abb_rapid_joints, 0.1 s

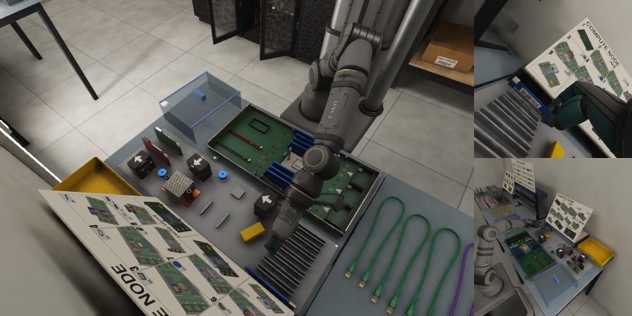R joints -44 31 -27 86 -46 15 67, 644 194 67, 39 -1 -92, 92 0 39, 3, tips 13 28 105, 13 50 106, 6 37 63. Torso joints 367. Base. Camera 823 269 684, -42 -40 -81, -63 77 -5
MoveAbsJ [-43.6,31.0,-26.6,86.0,-46.2,14.8,67.3], vmax, fine, tool0;
g_MoveTo 3.0;
Set_thumb [12.7,27.9,104.5];
Set_index [13.1,50.3,105.6];
Set_middle [5.6,36.7,62.6];
Set_torso [367.2];
Set_base [0.0,0.0,0.0];

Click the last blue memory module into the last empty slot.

MoveAbsJ [-40.8,43.7,-26.4,70.6,-44.7,14.6,69.3], vmax, fine, tool0;
Set_thumb [12.6,28.2,104.3];
Set_index [13.3,51.0,105.7];
Set_middle [5.6,36.8,62.2];
Set_base [0.0,0.1,0.0];
